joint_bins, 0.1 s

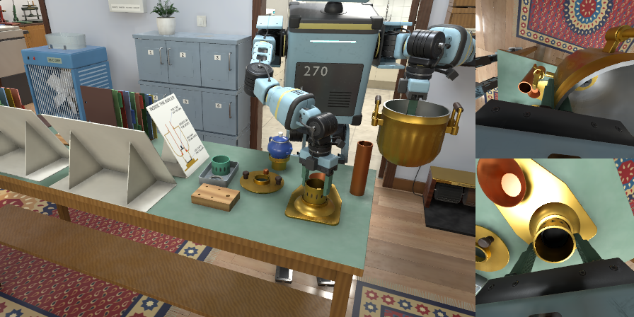R joints 88 8 -96 55 84 -76 90, 560 -63 880, -1 1 -100, 66 75 0, 72. L joints 106 28 -84 76 92 -98 -54, 551 179 1114, 1 0 -100, 98 -21 1, 5. Torso joints 503. Base. Camera 1571 -201 1458, -89 -10 -44, -11 99 0

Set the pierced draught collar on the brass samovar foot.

128 128 128 128 128 128 127 143 128 128 128 128 128 128 128 0 128 128 128 128
